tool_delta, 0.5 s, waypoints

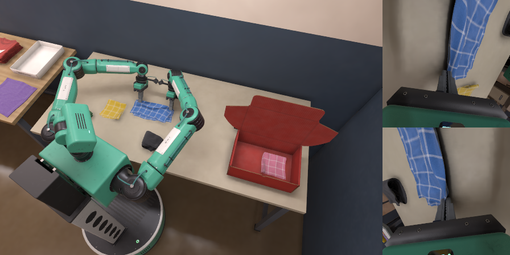R -116 1177 902, -15 88 -44, 26 47 85, 2. L -314 1175 964, -14 88 -45, -26 -47 -84, 2. Base. Camera 2019, 1 84 54, 100 -1 0

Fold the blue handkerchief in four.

R500503501501500500503 L500498500500500500501 B500500500
